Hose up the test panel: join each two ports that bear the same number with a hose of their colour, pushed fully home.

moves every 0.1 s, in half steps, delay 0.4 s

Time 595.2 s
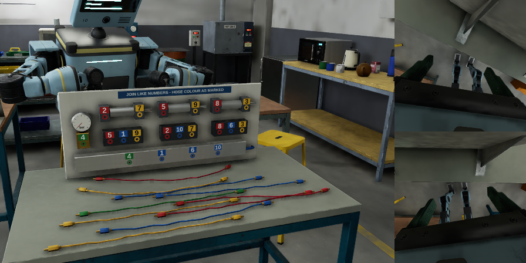C517 R390617647501600499415500447110e323571612 L456623671500600499415499447110e505578731

hold
R500490500 L500490500e496504502
R502472498498500498500e497492512 L500470498498500498500e485502507
R502454498496500498500e492480521 L502452498496500498500e477490512
R500448500e490464525 L500448498e473480516
R498454502e488462527 L500456502e471480516
R500470502e486468529 L500470502e466486517
R500490502504500502500e488482527 L498492502504500502500e467500515
R498506502e495502516 L498510502e477516506
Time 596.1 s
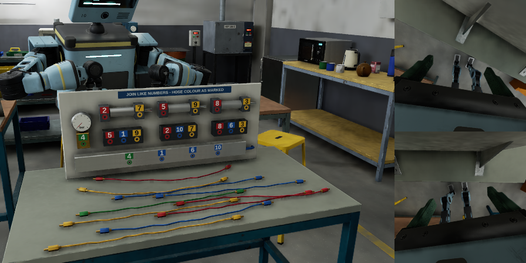C517 R390609647502600497415500447110e322568614 L457615671501600497415499447110e502577732

R498512500 Le492518501
hold
hold
R500496502500500500500 L500496500500500500500
R500484500 L500492502500500500460
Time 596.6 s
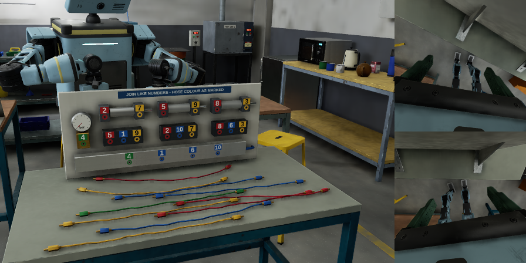C517 R390605647500600500415500447110e319561621 L456611671499600500415499447110e494575736

R500448498e505464492 L500474500500500500460e509474493
R502418498e507430491 L500450498500500500460e517446489
R500408500e505410492 L500426498500500500460e521420488
R500424500e502426496 L500412500500500500460e521404490
R500462500e502464498 L502410500500500500468e517398491
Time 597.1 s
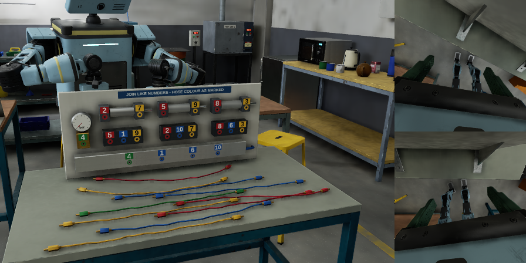C517 R390602647500600500415500447110e319561620 L456609671499600499415499447100e494576736

R500490500 L500410498e510396495
L502408498e504396498
R500498500 L502406498e498404502
L500408500e492420499
L500414500e490430501
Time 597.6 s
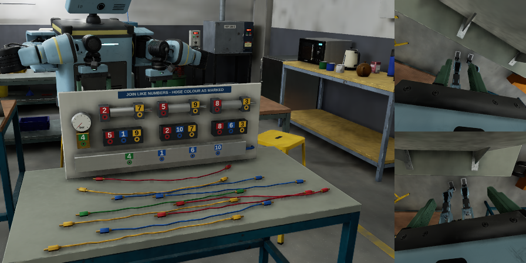C517 R390585647500600500415500447110e320544619 L456588671500600499415499447032e499554733

L500434500e490446501
L500456500e492462501
L500482500e496480502
hold
L500500500
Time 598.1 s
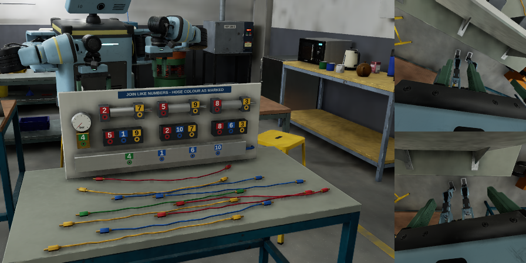C517 R390585647501600500415500447110e320544619 L456564671500600499415499447032e498530733

hold
B500501498
B500503492
B501507483
B501511472
B502515462
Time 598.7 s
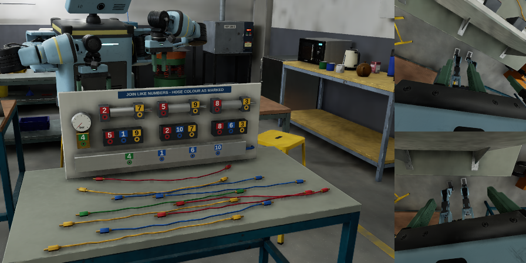C517 R390585647501600500415500447110e320544619 L456560671500600499415499447032e497525734

L502500500 B502519453
B502522445
B503525438
B504527432
B504529428
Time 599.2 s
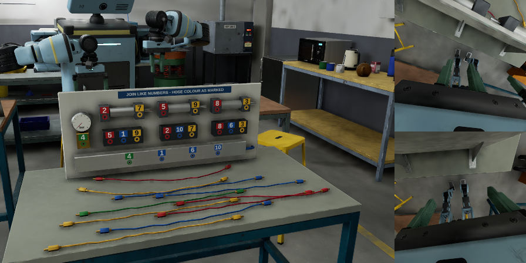C517 R386585648501600499410500456110e315544625 L454560665500600499410499456032e501525725

B504531424
B505531422
B505531421
B504531423
B504530425
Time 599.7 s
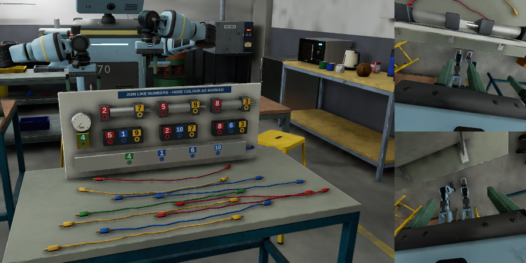C517 R377585652500600499402500480110e303544647 L448560651499600499402499480032e507525699

B504529428
B504527433
B503524439
B503521447
B502518455
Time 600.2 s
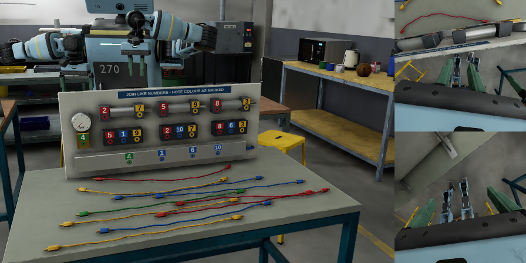C517 R368585660500600499400500509110e296544677 L436560638499600500400499510032e507525666

B501514464
B501510473
B501507483
B500503493
B498502494
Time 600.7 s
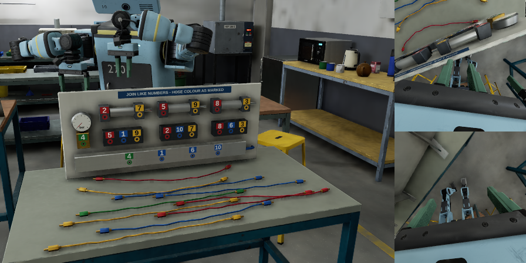C517 R364585666500600499405500530110e296544699 L425560631499600500405499530032e500525642

B496505486
B493509475
B490514464
B488518455
B486521446
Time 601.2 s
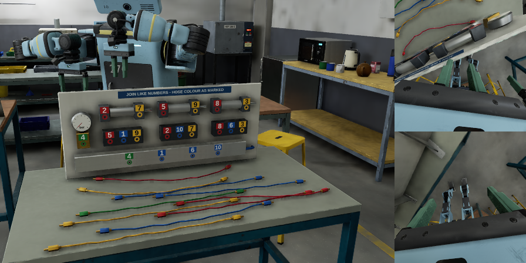C517 R362585668500600499406500535110e298544706 L422560630499600500406499535032e497525636

B484523439
B482525433
B481527429
B480529425
B480530422
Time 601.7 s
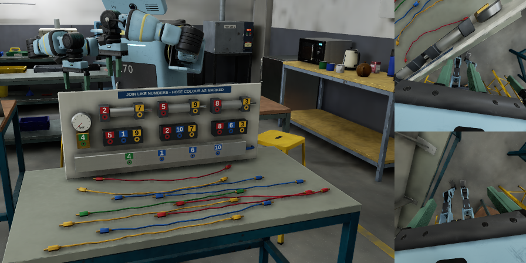C517 R362585681500600499413500550110e304544727 L415560634499600500414499550032e491525628

B480530422
B480530423
B481529425
B482527429
B483525434
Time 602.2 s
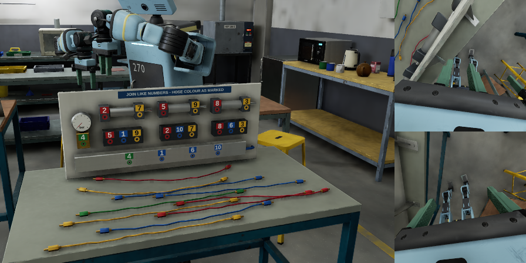C517 R368585704500600499431500572110e323544763 L404560644499600500431499573032e476525617

B484523440
B486520448
B488516457
B491512466
B494509476
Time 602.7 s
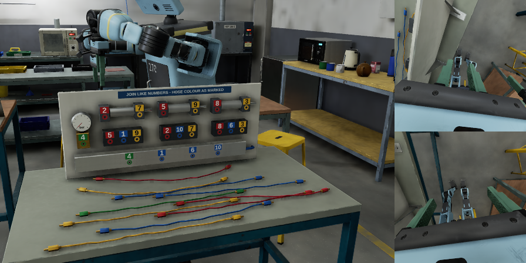C517 R378585723499600499453500588110e352544792 L397560655499600500454499589032e458525610

B496505487
hold
hold
hold
hold
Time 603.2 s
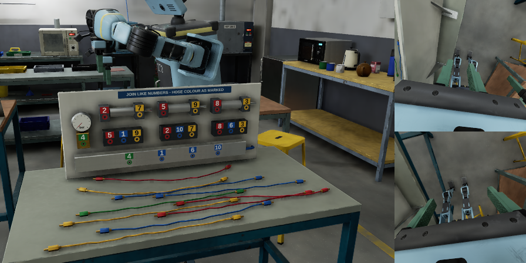C517 R385585731499600499466500594110e371544805 L395560661499600501466499594032e448525608

hold
hold
hold
hold
L513500485
